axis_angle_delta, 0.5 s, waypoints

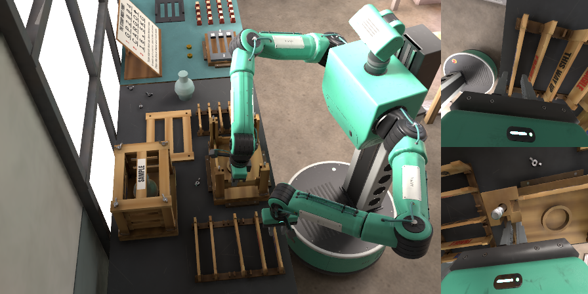R 617 79 111, 13 -4 -99, -26 -96 1, 8. L 552 307 86, 0 0 -100, 96 -26 0, 30. Base. Camera 980 956 1472, -21 -60 -77, -93 36 -2

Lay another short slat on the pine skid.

right position: 0.0 0.0 -3.9; rotation: 0.23 -0.83 0.52 0.1; gripper: 0.0
left position: 0.0 -0.1 -3.9
base: 0.0 0.0 0.0
